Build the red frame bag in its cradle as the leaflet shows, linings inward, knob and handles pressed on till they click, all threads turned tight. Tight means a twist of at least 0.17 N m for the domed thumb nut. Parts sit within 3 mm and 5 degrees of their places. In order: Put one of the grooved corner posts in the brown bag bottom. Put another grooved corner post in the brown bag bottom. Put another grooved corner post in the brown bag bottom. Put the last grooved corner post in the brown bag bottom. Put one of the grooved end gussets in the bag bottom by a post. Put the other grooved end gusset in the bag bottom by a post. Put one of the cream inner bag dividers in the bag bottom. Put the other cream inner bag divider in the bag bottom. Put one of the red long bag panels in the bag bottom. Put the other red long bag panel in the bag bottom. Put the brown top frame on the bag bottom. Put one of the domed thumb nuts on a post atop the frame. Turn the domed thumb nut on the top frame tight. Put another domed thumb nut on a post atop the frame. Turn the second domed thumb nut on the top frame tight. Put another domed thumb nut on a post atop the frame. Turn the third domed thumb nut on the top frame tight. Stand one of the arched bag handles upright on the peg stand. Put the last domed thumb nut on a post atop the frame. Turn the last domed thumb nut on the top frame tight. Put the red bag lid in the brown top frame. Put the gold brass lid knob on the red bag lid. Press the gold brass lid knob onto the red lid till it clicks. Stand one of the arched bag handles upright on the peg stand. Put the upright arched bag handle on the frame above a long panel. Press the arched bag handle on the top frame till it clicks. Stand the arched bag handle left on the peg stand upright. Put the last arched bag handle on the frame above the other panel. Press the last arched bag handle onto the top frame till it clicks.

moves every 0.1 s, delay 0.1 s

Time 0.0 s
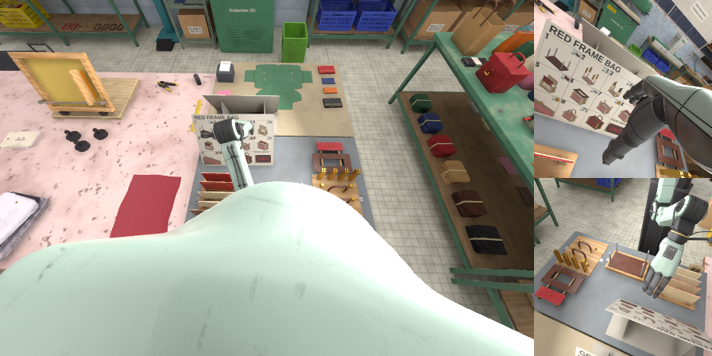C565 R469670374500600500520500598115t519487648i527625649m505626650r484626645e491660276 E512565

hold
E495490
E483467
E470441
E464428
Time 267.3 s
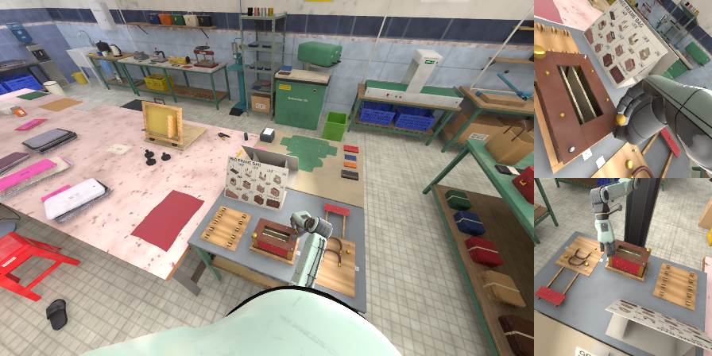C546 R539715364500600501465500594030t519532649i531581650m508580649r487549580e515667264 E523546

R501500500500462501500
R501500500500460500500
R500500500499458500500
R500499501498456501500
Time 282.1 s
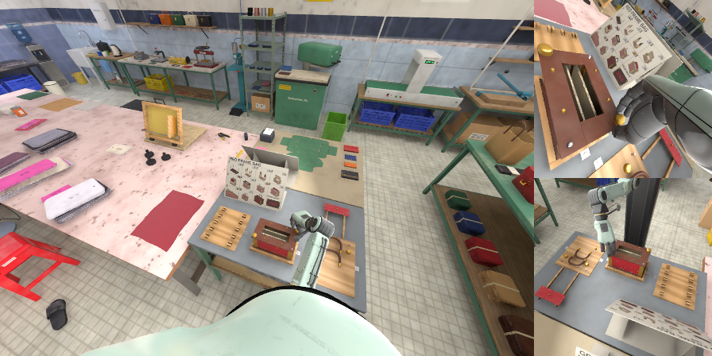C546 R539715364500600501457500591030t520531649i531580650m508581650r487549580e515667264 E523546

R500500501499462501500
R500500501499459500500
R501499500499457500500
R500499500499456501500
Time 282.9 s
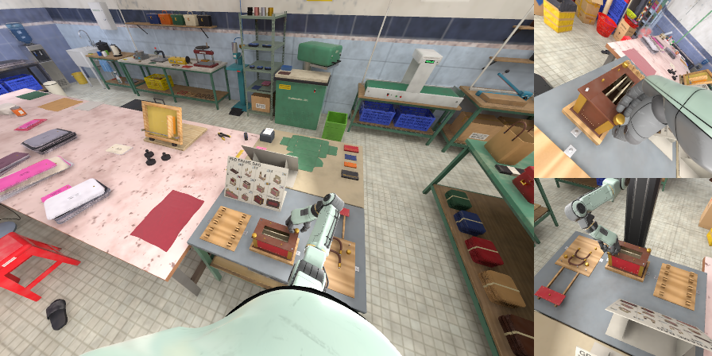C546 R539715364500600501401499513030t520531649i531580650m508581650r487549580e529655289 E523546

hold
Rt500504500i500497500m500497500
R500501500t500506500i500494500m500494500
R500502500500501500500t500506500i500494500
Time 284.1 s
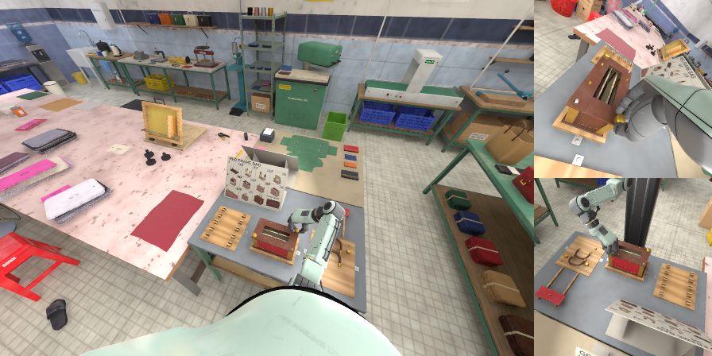C546 R539715364499600499421500562017t519538648i531574650m508574650r487549574e523662276 E523546

R500499500501540499500t502513496i499493498r500501497
R499499500501537499500m499493497r500501497
R500499500501535500500r500501497
R500499500501534500500r500501497
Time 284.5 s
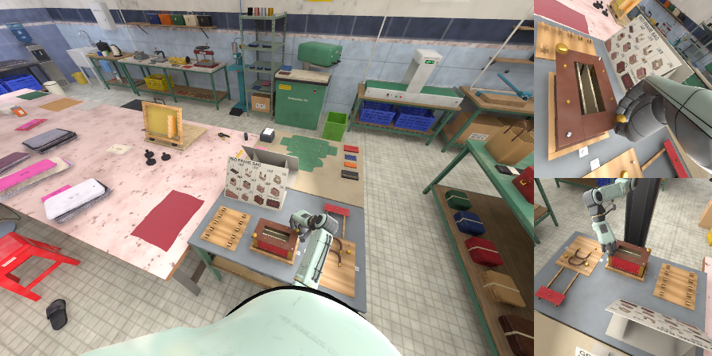C546 R539715364499600500468500595016t519539648i531574650m508574649r487550571e514668262 E523546

R500499500500531499500
R500499500500529499500
R500499500501529499500t502512497i499492498r499501498
R500499500501529499500
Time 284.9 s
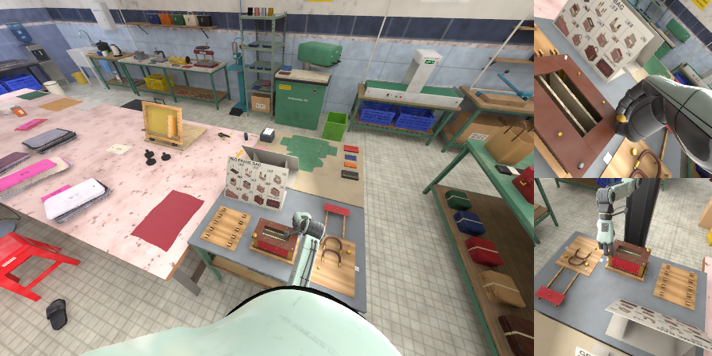C546 R539715364500600500514500599016t520539648i531574650m507574649r487551568e508669254 E523546

R500499500500528500500
R500499500500527500500
R500499500500527499500
R500499500500529499500
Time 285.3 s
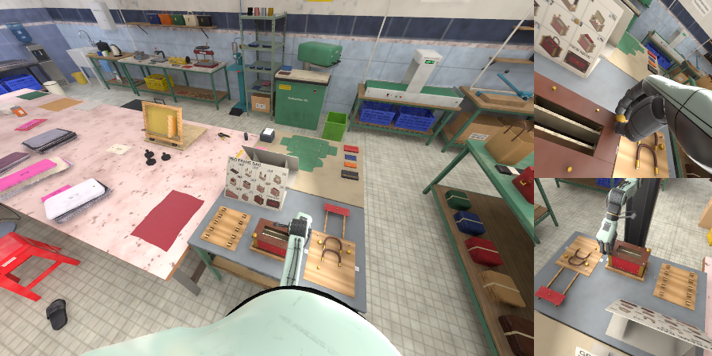C546 R539715364500600500554500584016t520539648i531573650m507573649r486551567e506670253 E523546

R500499500500530500500
R500499500500530500500
R501500500499532500500
R501499500499534500500
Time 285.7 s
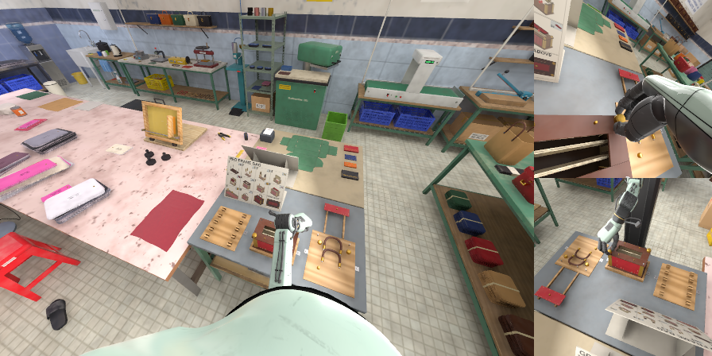C546 R539715364500600500586500550016t520538649i531573650m507573649r486551567e505669260 E523546

R500499500500536500500t501513496m500496499
R500499500500539500500
R501499500499541500500
R501500500499542500500
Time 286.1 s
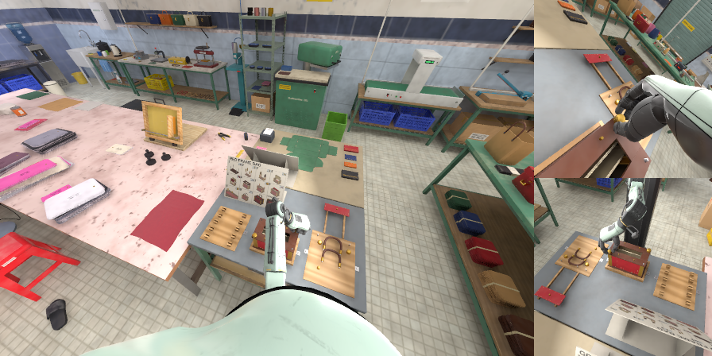C546 R539715365500600501600500493016t520538649i531573650m507573649r486551567e505665276 E523546

R501499500499542500500
R501499500499538501500
R501499499499523501500
hold
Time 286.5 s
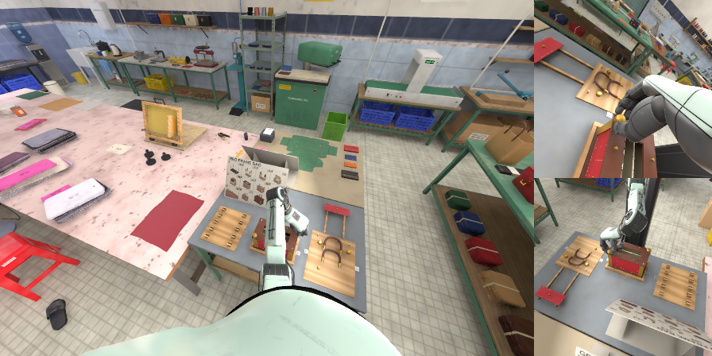C546 R539715364501600500583499445016t519538648i531573650m507573650r486551567e506657291 E523546

hold
Rt503513496
Rt501506498i499497499m500498499
R501499499500498501500t499500500i499500500m500501500
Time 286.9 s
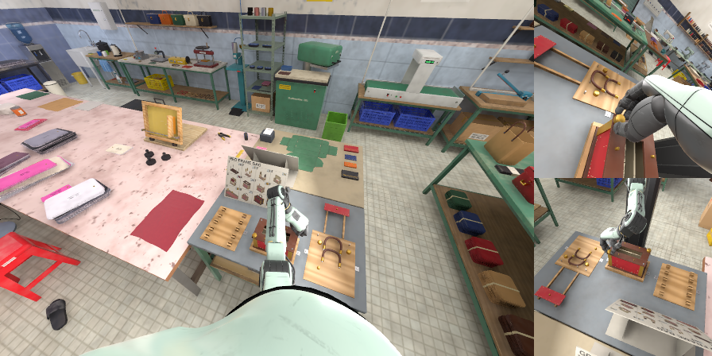C546 R539715364501600500583499444016t520538648i531573650m507573650r486551567e506657292 E523546

R500499499500495501500t499500500i500501500
R500499499500491500500t499500500m500501500
R500500499500478500500t500500499i500501500m500501500
R500500499500464500500t500499500i500502500m500502500
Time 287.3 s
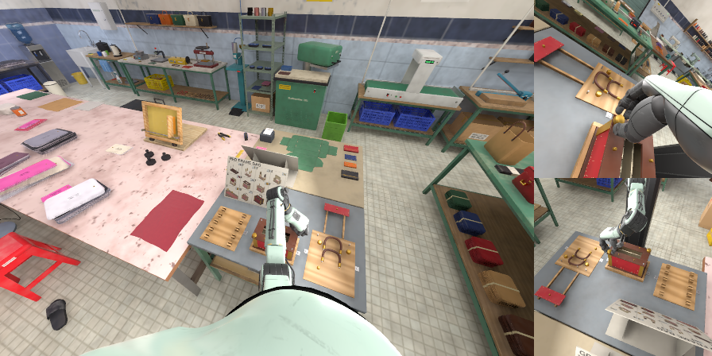C546 R539715365500600500592500460020t519535649i531574650m507574650r486551567e505660287 E523546

R499500499500458500500t500495500i500506500m500506500r500499501
R499500499500458500500t500494500i500506500r500498506
R500501499501459500500t500497500
R500501500501461500500m501502500r501499506
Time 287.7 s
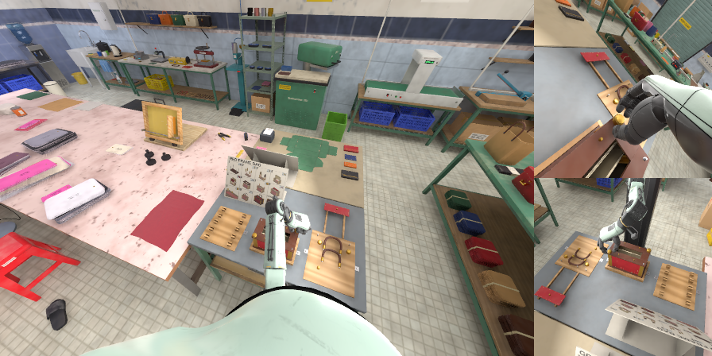C546 R539715365500600499598500521030t519530649i531580650m507580650r486549572e505667269 E523546

R500500500501463500500r501499507
R500500500501465500500r501499506
R500500499501468500500
R500500499501470501500r500500502
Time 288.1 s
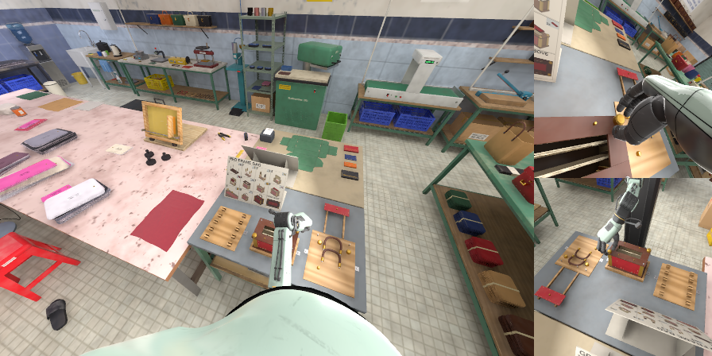C546 R539715364501600499573500568030t519531649i531581650m508581650r487548578e506669257 E523546

R500500500501470501500
R500500500501471500500
R500500500501472500500
R500500500501472501500
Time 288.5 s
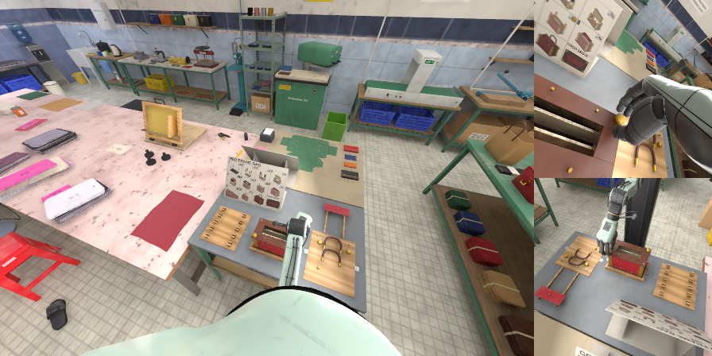C546 R539715364501600500537500593030t519531649i531581650m508581650r487548579e507670253 E523546

R501500500501471501500
R501500500500471501500
R501500501500471501500
R500500501500471501500
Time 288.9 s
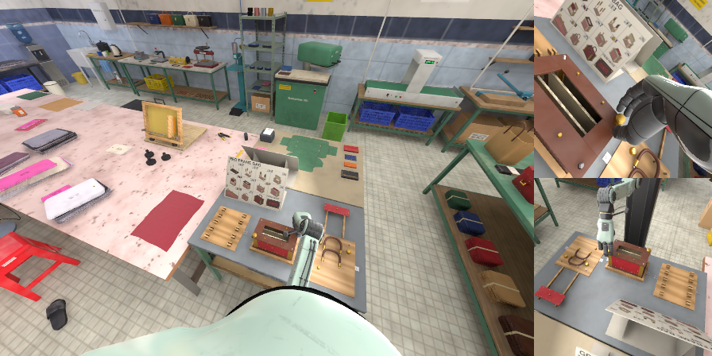C546 R539715364500600500493500600030t519531649i531581650m508581650r487548579e510669257 E523546

R500500500500469500500
R500499500500466500500
R501499500499464501500
R501500501499462501500
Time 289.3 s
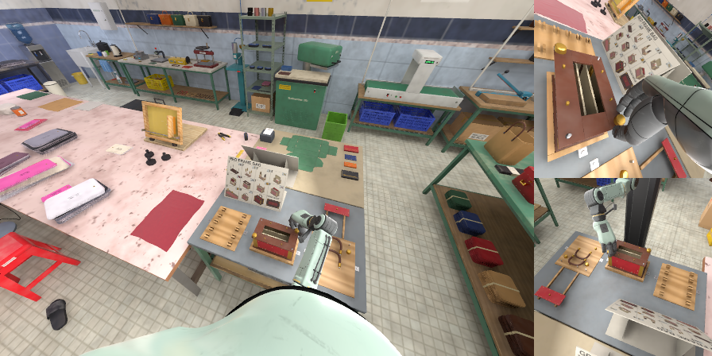C546 R539715364501600501445500583030t519531649i531581650m508581650r487548579e518666267 E523546

R501500501499460501500
R500500500499458501500
R500499500499456500500
R500499501499460500500
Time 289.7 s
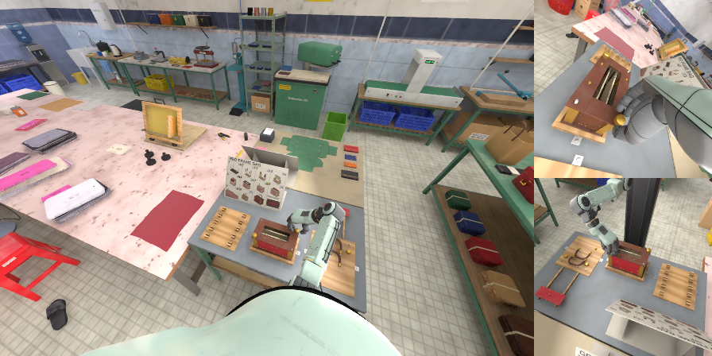C546 R539715364500600501406500534030t519531649i531581650m508581650r487548579e527658284 E523546

R500501501499477501500
R499504500499492500500
hold
hold
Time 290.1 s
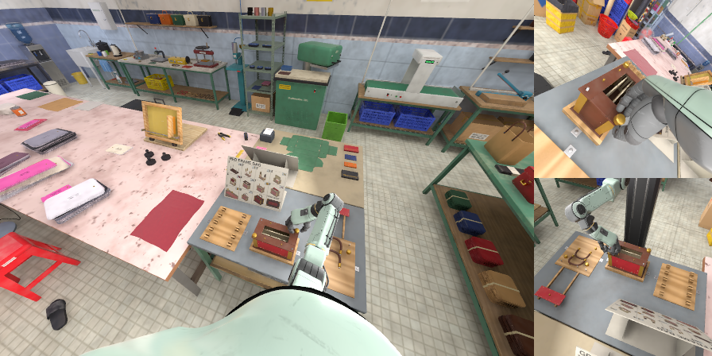C546 R539716365500600501401500513030t519531649i531580650m508581650r487548579e529654290 E523546

hold
Ri500501500
Rt500502500i500498500m500498500
R500501499500501500500t500505500i500496500m500495500
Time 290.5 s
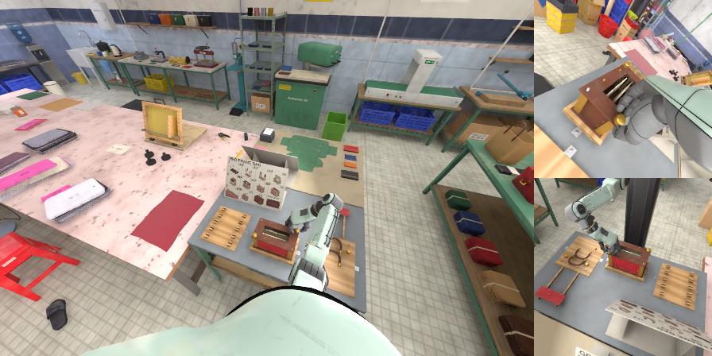C546 R539716365500600500401500513030t519532649i531580650m508581650r487548579e529654290 E523546

R500500499500502500500
R501500500t500505500i500495500m500495500
R501500500500503500500t500504500i500495500m500495500
R500500500500504500500t500504500
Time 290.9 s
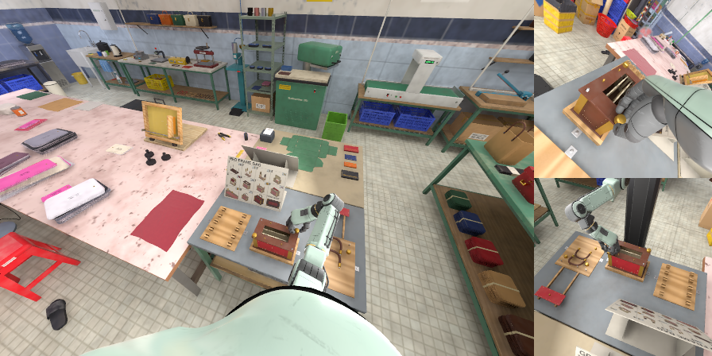C546 R539716364499600500401499516019t519537649i531575650m509575650r487548579e529655289 E523546

R500500500500509500500t500503499i499499499m500498499
R500500500499524499500t501513496i499496498m499494497r500500497
R500500499500538499500t502521493i498492497m499490495r500500496
R500500499501542500500t503523492i498490497m499489495
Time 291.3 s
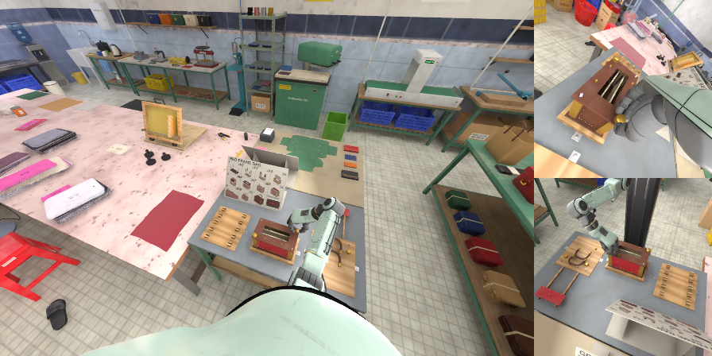C546 R539716364500600500412500548016t519539648i531573649m508574649r487548577e525660280 E523546

R499500499501542500500i498490497r500500497
R499499500500540500500t504523492i498489496m499488495r500500497
R499499500500537500500r500500497
R500499500501535499500r500500497
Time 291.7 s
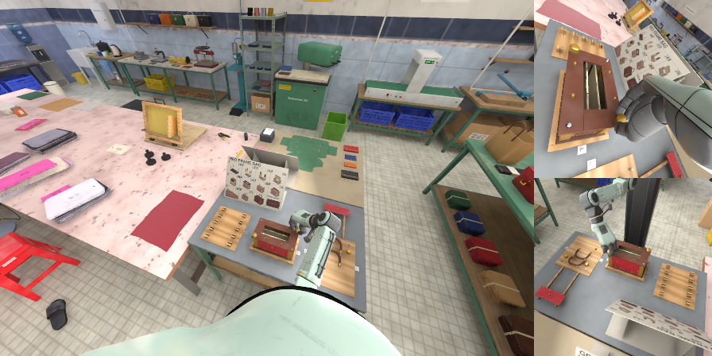C546 R539716364499600499455500590014t519540648i530573649m507573649r487548573e516667265 E523546

R500499500501534499500i499489497r500501497
R500499500501531499500
R500499500501529499500t510522493i498490497r500501497
R500499501501529500500t509520494i497491497m500490496
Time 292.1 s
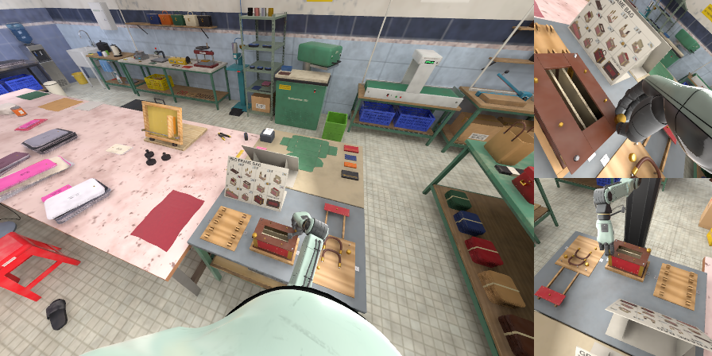C546 R539716364500600500502500600013t516540648i532572649m507573649r487549570e509669256 E523546

R500500501500528500500t508519494m500491496r500501498
R500500501500528499500t507518494i498491497m500492497r499502499
R499500500500528499500t506518494
R499500500501528500500m500493497r500501499
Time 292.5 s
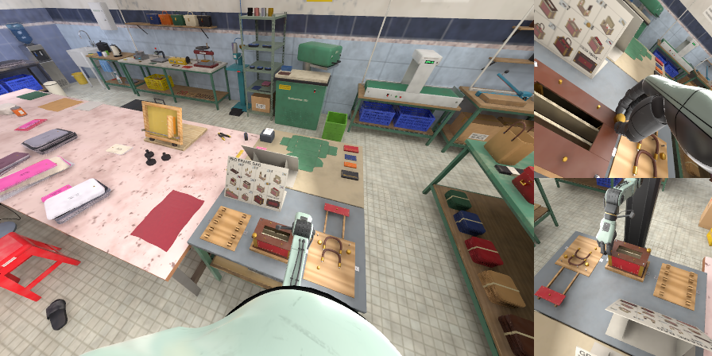C546 R539716364500600500544500590014t518540648i531574650m507572649r486551568e507670253 E523546

R500500501501528500500t505517495
R500500501500528500500t505516495
R500500501499529499500
R500500501499531499500
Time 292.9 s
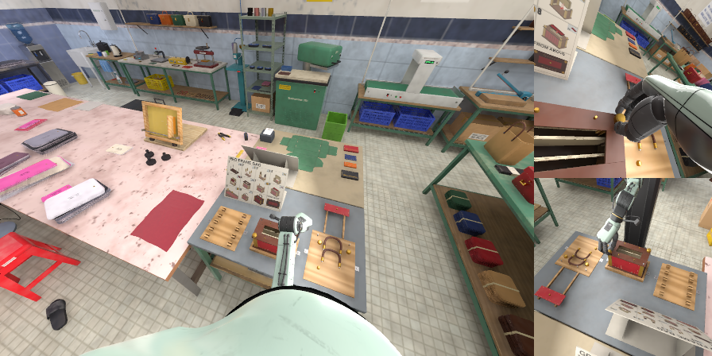C546 R539716364500600500578500563014t519540648i531573650m507572649r487551567e506669257 E523546

R500500501500534500500
R500500501500536500500
R501500501499539500500
R501500501499541500500
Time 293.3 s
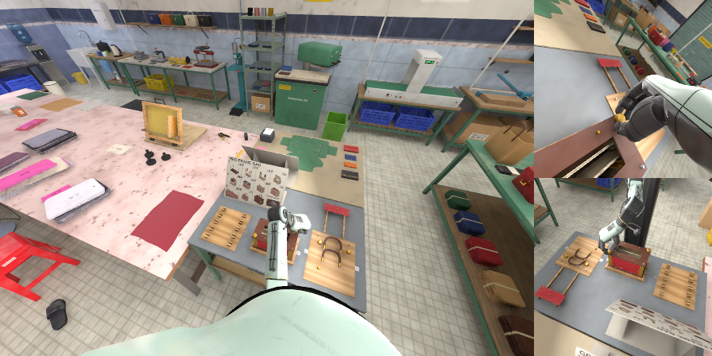C546 R539716365500600501599500513014t519539648i531573650m507572649r487551567e505666270 E523546

R501500501499542500500
R501500500498543500500
R501500500498541500500
R501499500498527500500
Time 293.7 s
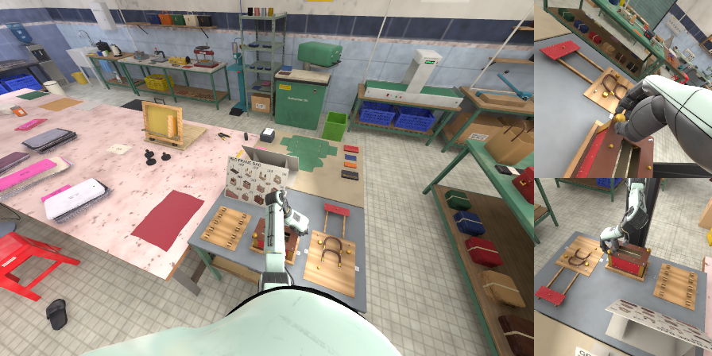C546 R539716365501600501588500452014t518539648i531573650m507572649r487551567e505659289 E523546

hold
hold
R501498499t505513496i498492497m501495497
R501497499499498500500t502505499i499497499m500498499
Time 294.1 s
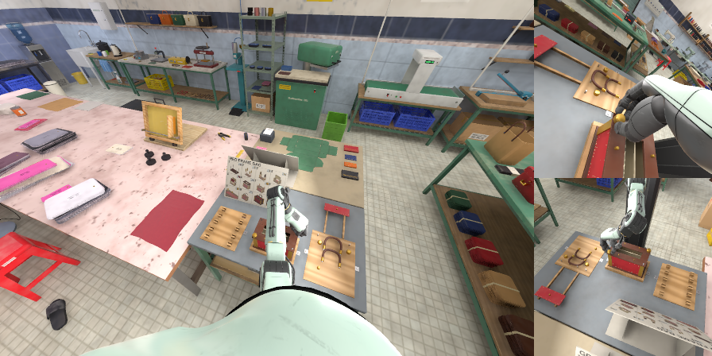C546 R538716365501600500583500444014t519539648i531573650m507572649r487551567e506657292 E523546

R501497499499496500500t499500500i500501500m500501500
R501497499500492501500t499500500
R501498499500478501500t499500499i500501500m500501500
R500500499500464500500i500501500m500501500
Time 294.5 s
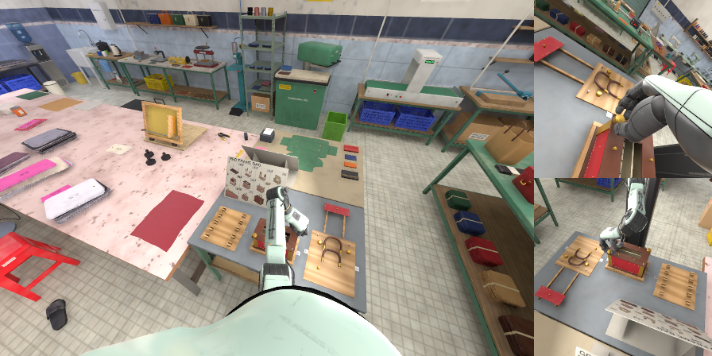C546 R539715365500600500592500460018t518537649i531574650m507574650r487551567e505660287 E523546

R499501498500459500500t500499499i500503500m500503500
R500501498500458500500t500495500i500505500m500507500r500499503
R500501499500459500500i500505500r500497507
R500501499500461500500t501496501m501504500r500497509
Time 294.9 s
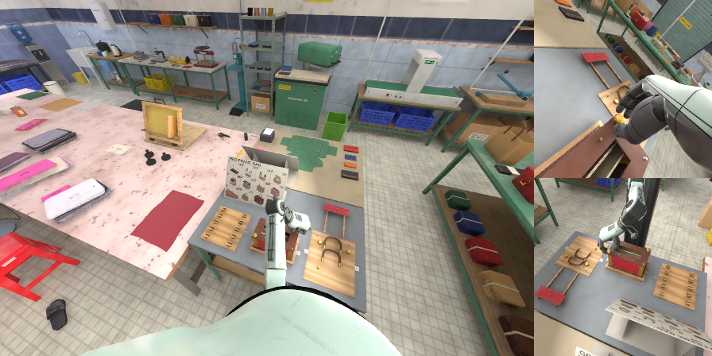C546 R539715365500600499598500522027t518533648i531579650m507580650r487550570e505667269 E523546

R500501499501466500500r500498508
R499501499501480500500r500500505
Rt501500500r500500503
Rr500500502
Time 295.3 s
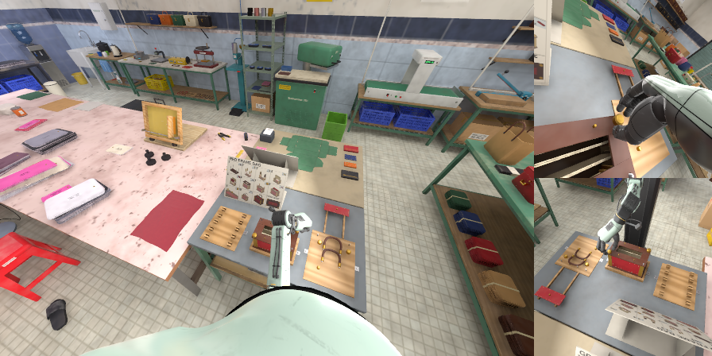C546 R539715365501600500586499552030t519531649i531580650m508581650r487548578e505669260 E523546

Ri499500500
Rt500502500i499498500m500498500
R500501500t500505500i500496500m500495500
R500502500500501500500i500496500
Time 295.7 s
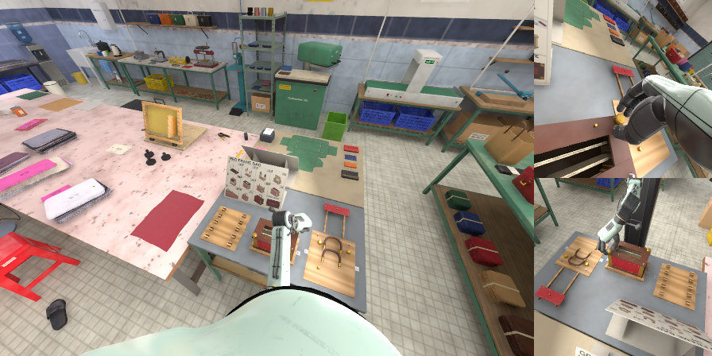C546 R539715364500600500586500551027t519533649i531579650m508579650r487548579e505669260 E523546

R500502500500502500500t500504500i500496500m500495500
R500501500500502500500t500504500i500495500m500495500
R500500500500504500500t500504500
R500501500500508500500t500501500i500499500m500499500
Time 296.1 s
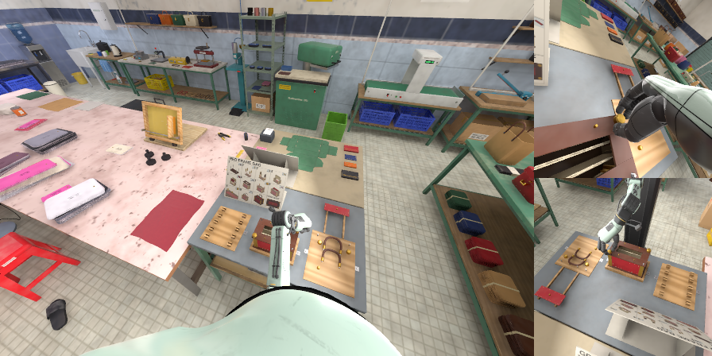C546 R539715364500600500588499547018t519537649i531574650m508574650r487548579e505669261 E523546

R500501500500521500500t501510497i499496499m500496498r500500498
R500501500500533500500t503519494i498492497m499492496r500500496
R500501501499540500500t503521492i498490496m499490495
R500500501499542500500t504522493i498488496m499489496r500500496
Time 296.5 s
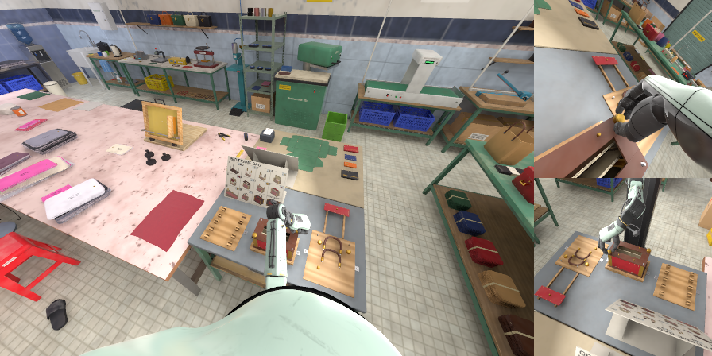C546 R539716365500600501600500505015t518539648i531574650m508573649r487548576e505666273 E523546

R501500500499543500500t504523492i498488496m500489496r500500497
R501500500499543500500t505523492i498488496r500500497
R501499500499535500500i498488496r500501497
R501499500499517500500r500501497
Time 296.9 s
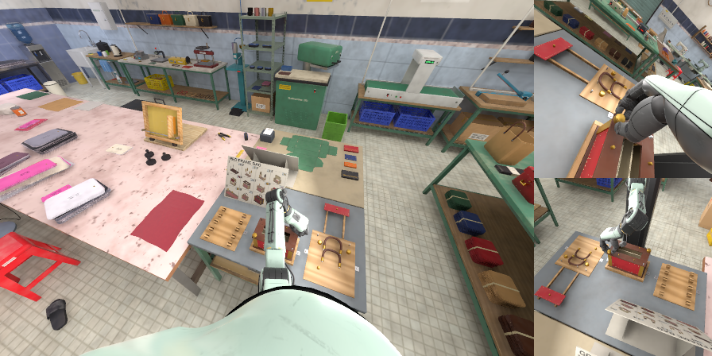C546 R538716365500600500585500447014t518539648i531573650m508572649r487548572e506658291 E523546

R501499499499505500500t505522493r500501497
R501499499
R501499499500500500500t506521494i497490497m499491496r500501498
R501499499500499500500t503512497i498494498m500495498
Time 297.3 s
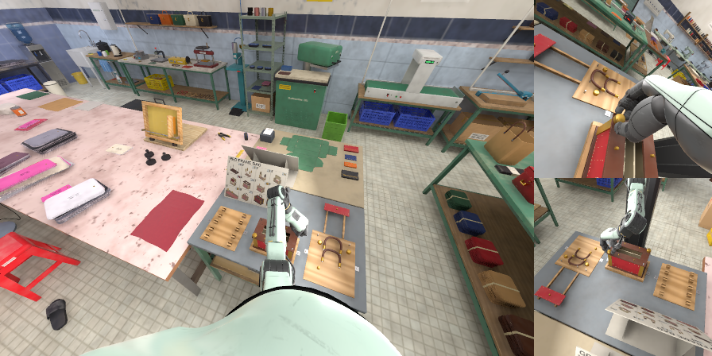C546 R538716365500600500583500444014t518539648i531573650m508572649r487550569e506657292 E523546

R501498499t500501500i500499500m500499500r500500501
R501497499500497500500t499500500i501500500m500501500
R501498500500495500500t500500499i500501500m500501500
R500498500500487500500t500501499m500501500
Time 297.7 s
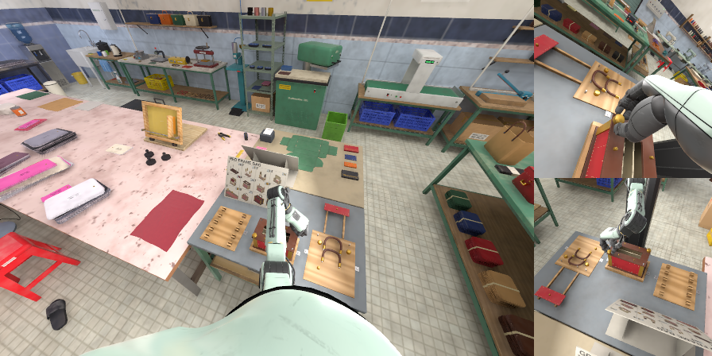C546 R539715365500600500585500448019t518536649i532574650m508573650r487550570e506658291 E523546

R500499499500472500500t500500499i500502500m500501500
R500500499500462500500t500497500i500504500m500505500
R500500499501459500500t501494500i500505500m500508500r500499504
R500501499501459500500m500506500r500499507
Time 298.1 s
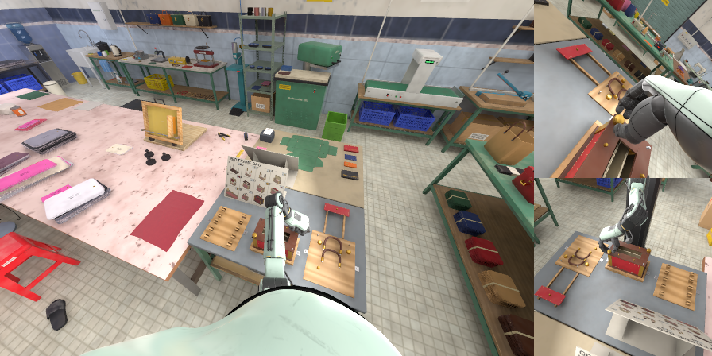C546 R539715365500600499600500496025t518534648i531578650m508578650r487549571e505664276 E523546

R500501499501460500500t501498500i499503500r500499507
R500500500501462500500r500500505
R500500500501464500500r500500503
R500500500501466500500
